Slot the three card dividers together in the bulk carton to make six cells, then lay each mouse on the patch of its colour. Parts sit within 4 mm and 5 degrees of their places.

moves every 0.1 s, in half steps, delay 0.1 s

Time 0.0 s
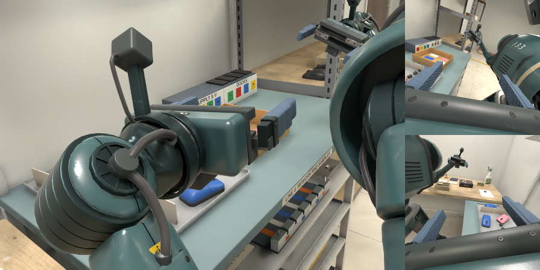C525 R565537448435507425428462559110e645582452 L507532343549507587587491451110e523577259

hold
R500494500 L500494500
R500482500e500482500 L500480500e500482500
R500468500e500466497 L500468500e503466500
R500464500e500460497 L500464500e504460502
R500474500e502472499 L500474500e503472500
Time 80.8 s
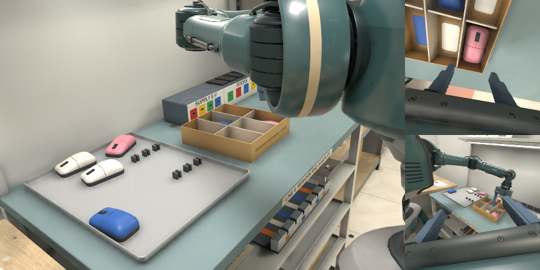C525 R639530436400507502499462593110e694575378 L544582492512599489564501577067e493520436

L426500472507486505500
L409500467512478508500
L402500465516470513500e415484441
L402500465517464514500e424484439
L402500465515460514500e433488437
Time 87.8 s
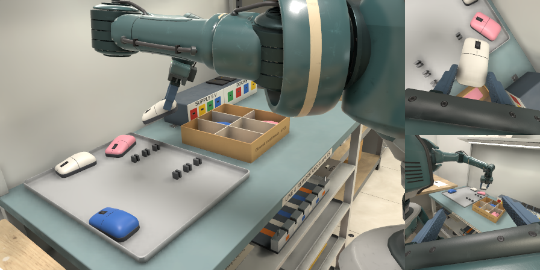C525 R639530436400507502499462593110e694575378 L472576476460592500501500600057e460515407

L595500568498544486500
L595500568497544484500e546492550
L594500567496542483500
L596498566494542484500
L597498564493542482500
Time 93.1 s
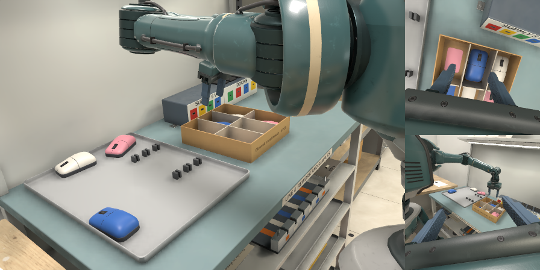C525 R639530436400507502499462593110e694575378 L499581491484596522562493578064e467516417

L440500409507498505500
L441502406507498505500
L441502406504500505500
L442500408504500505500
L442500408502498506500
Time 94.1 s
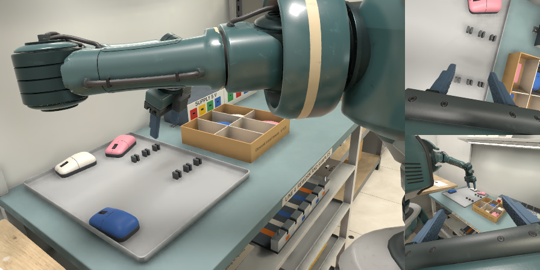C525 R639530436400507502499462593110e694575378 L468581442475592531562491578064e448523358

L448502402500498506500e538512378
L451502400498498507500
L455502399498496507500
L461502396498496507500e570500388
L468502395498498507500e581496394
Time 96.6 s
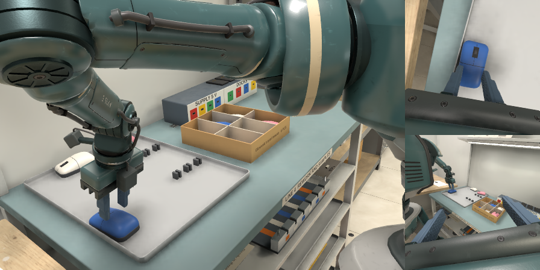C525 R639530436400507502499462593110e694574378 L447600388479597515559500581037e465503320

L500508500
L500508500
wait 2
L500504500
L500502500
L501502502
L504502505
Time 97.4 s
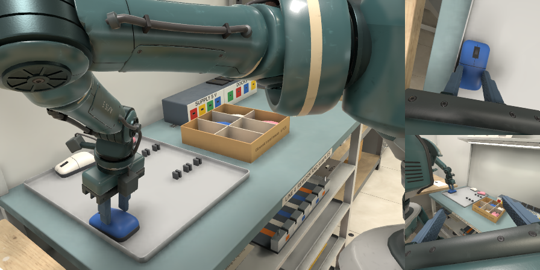C525 R639530436400507502499462593110e694574378 L447601388478596515559501581036e464503320

L507502508
L509502511
L508502512
L506502510
L506502510
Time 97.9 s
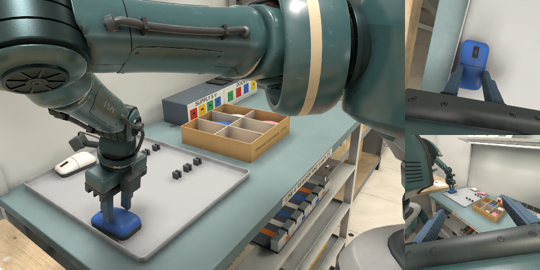C525 R639530436400507502499462593110e694574378 L448601390478596515559501581037e464504321

L508502512
L509502511
L508502509
hold
L504502505
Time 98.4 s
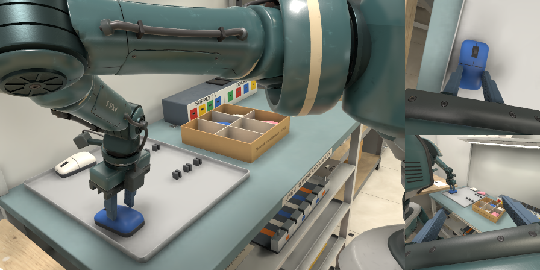C525 R639530436400507502499462593110e694574378 L450601392478596515559501581037e463505322

L503496503
L503488503
L500470500
L499452498
L499436498
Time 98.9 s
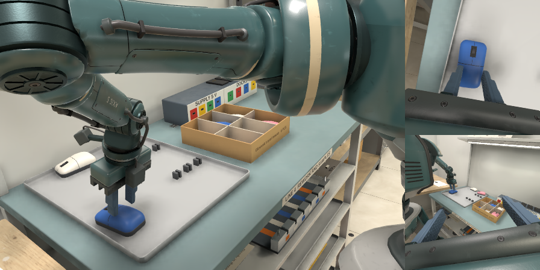C525 R639530436400507502499462593110e694574378 L450597392479596515559501581037e465502320

L500428500e529480472
L500430500e528484474
L500440500e523486480
L499464498e514490488
hold
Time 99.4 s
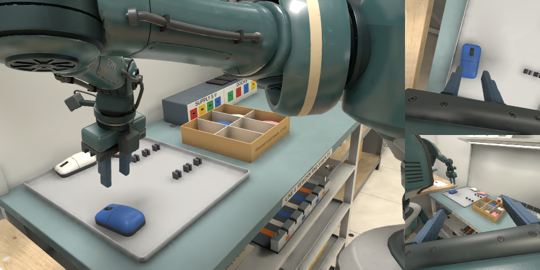C525 R639530436400507502499462593110e694574378 L450580392478596515559500581037e471498314

hold
hold
hold
L478500505500500500530
L458502510501500502500
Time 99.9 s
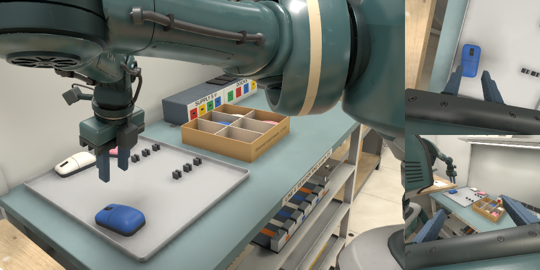C525 R639530436400507502499462593110e694574378 L448579392479596515559500581039e470498315

L453514501505500509500
L468528488507500515500
L512538480509500513500
L554542477508500509500
L571532481507500505500e522518473
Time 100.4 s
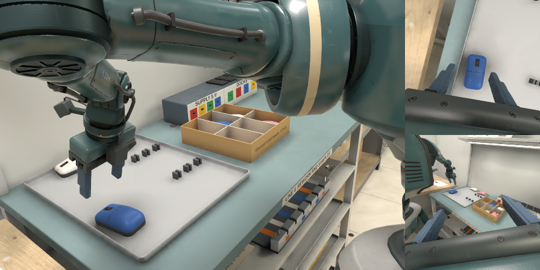C525 R639530436400507502499462593110e694574378 L445586390471594520559501580067e471499314

L562518484e520516475
L536508490
hold
hold
L500500500
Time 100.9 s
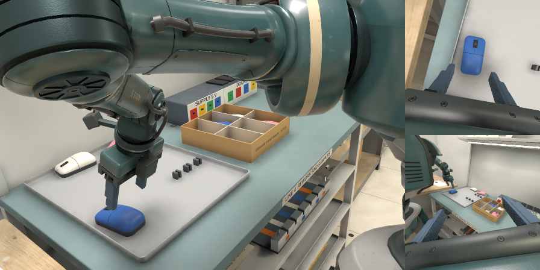C525 R639530436400507502499462593110e694574378 L455589387469593522559500581067e475502309

hold
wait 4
L495516504500498500500
L489534509500496500500
L489550512500494500500
L494558508500492500496
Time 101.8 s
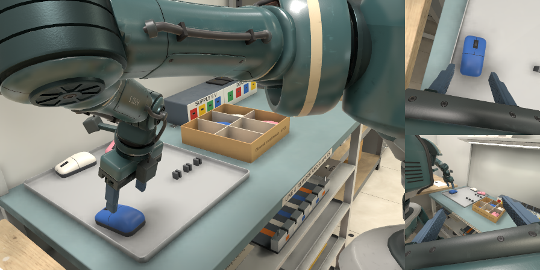C525 R639530436400507502499462593110e694574378 L454594388469593522558500582067e470507312

L497554503
L500542500
L500528500
L500518500
L500510500
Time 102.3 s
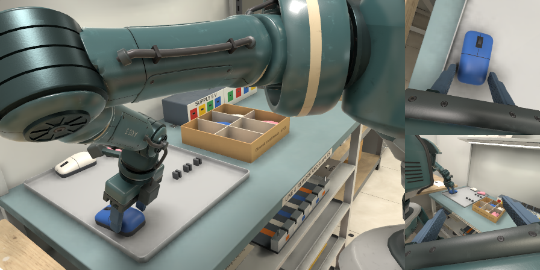C525 R639530436400507502499462593110e694574378 L453605389468592521555500583063e466513315

hold
hold
L500498500499500498496
hold
L500500500500500500496
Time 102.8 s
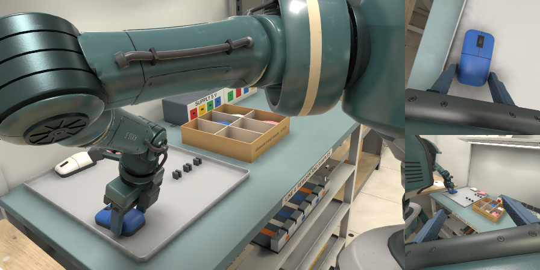C525 R639530436400507502499462593110e694574378 L453606389468593521555500583062e466513315

L500502500500500500496
hold
L500500500500500500496
L500500500500500500505
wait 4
L500502500
hold
hold
L498492501
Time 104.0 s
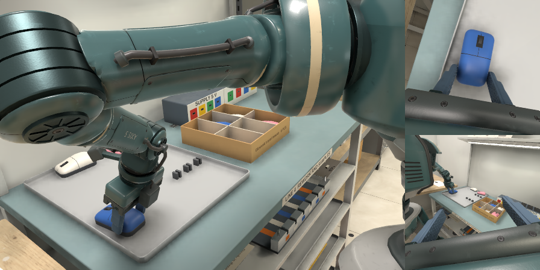C525 R639530436400507502499462593110e694574378 L453606389469593520555500583057e466513316

L497478500
L489454502
L481432508
L471418525
L470416544
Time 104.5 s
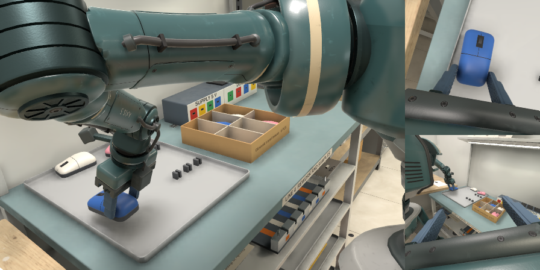C525 R639530436400507502499462593110e694574378 L450595390469593520555500583057e468508314

L487426564500502500500e477500528
L511438580499504498500
L536454588497504497500
L550466589495502494500
L560478588495502491500
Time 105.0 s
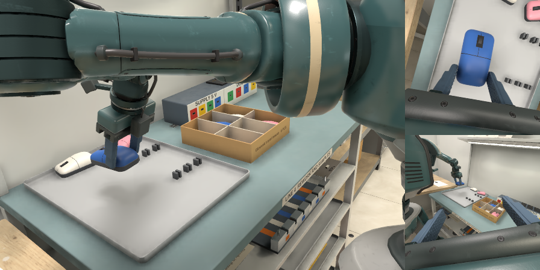C525 R639530436400507502499462593110e694575378 L453579409471594519557500582057e461507324

L566484586495502491500
L570490582494504490500
L573494582491504489500
L575496581491504487500
L576498580490504485500
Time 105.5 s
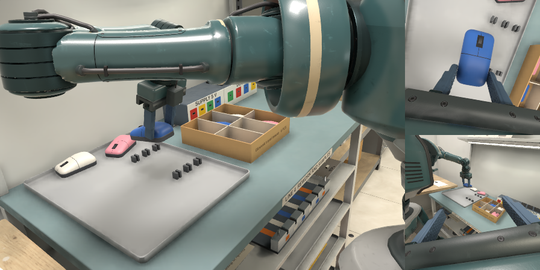C525 R639530436400507502499462593110e694575378 L471576432481597513559500581057e448515353

L578500578489502484500
L579500577489502484500
L581498576487504482500e522522615
L581498570485504479500e530520606
L583498563483504477500e536520598
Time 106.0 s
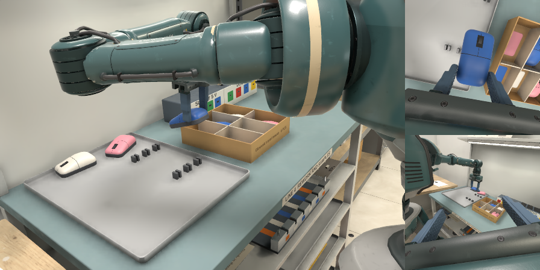C525 R639529436400507502499462593110e694574378 L492576452497600502561500579057e450524385

L587502555481504474500e542516593
L589498545481502474500e543514581
L588498532482502476500
L576506512489502484500
L556512497495500491500
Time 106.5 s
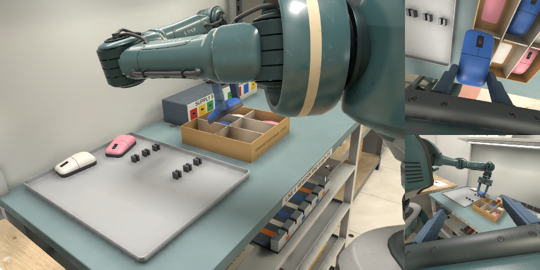C525 R639530436400507502499462593110e694575378 L516576463519597484563500578057e462530410

L530510492499500496500
hold
hold
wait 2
L503510503499500498500
L504524505497500497500
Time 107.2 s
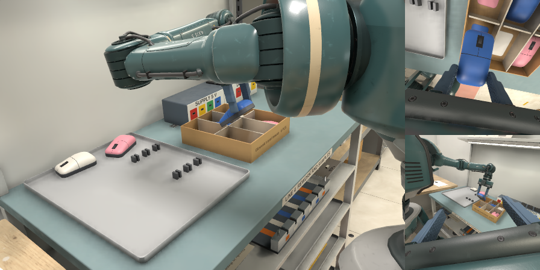C525 R639530436400507502499462593110e694575378 L520577462521596484563500578057e463531411

L504538505
L501548504499500498500
L500554503
L498554501
L498542501
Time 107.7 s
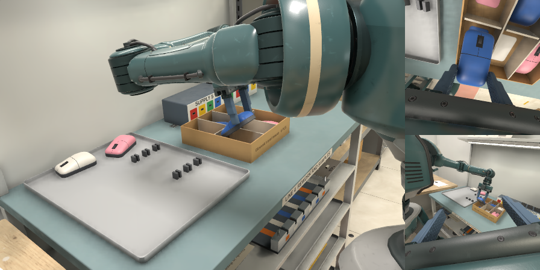C525 R639530436400507502499462593110e694575378 L521588463523596482563500578057e464535412

L498528501
L498518501
L498514501
L500508500
hold
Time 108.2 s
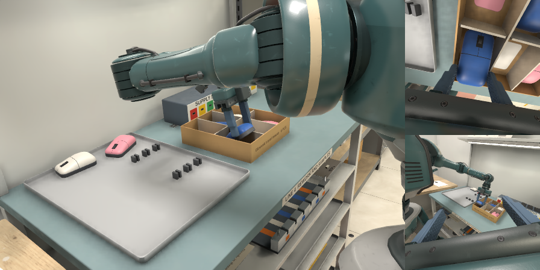C525 R639530436400507502499462593110e694575378 L520595464523596482563500578057e465537412

hold
hold
L500500500500500500510
L500500500500500500509
hold
hold
